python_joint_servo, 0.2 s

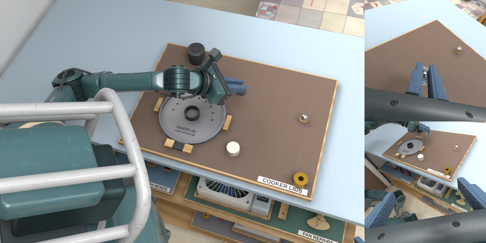R joints -29 54 60 128 -58 86 -42, 302 -321 253, 39 76 -52, 89 -45 1, 110. L joints 49 41 -57 109 -147 55 36, 572 104 118, 73 -37 -57, -45 -89 0, 11. Torso joints 359. Base. Camera 56 -288 1013, 31 42 -85, 68 -72 -10
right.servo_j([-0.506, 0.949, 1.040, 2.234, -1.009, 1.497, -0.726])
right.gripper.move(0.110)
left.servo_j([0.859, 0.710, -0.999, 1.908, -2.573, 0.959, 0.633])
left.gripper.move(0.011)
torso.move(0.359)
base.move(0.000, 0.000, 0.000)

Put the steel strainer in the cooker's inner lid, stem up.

left.servo_j([0.780, 0.876, -0.966, 2.064, -2.525, 0.906, 0.625])
left.gripper.move(0.000)
